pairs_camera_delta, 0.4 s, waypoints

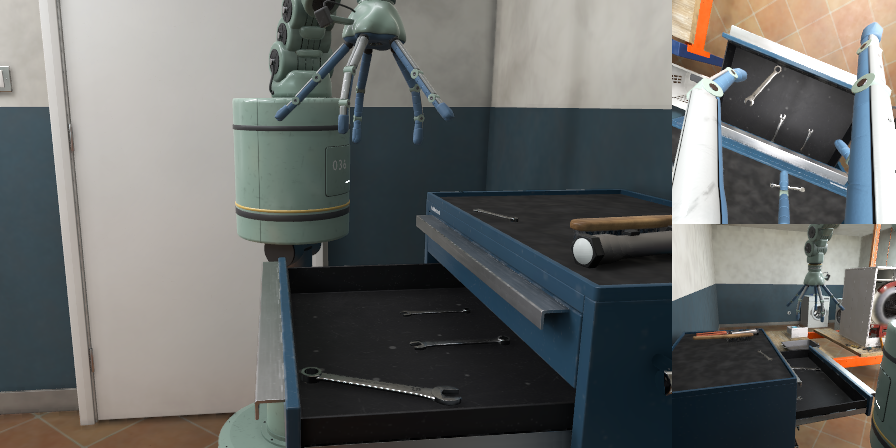R 51 -141 894, -5 100 7, 44 -4 90, 172, tips 0 -92 192, 136 -44 168, 54 74 192, -54 74 192, -136 -44 168. Camera 400, 0 -98 -20

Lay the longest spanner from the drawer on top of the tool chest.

position x=-4 y=+105 z=-61 rotation rx=-13.6 ry=-4.3 rz=+3.9 grip=-16 thumb thumb_x=+0 thumb_y=+12 thumb_z=+3 index index_x=+1 index_y=-1 index_z=-1 middle middle_x=-7 middle_y=-9 middle_z=+3 ring ring_x=+6 ring_y=-9 ring_z=+3 little little_x=-1 little_y=-1 little_z=-1
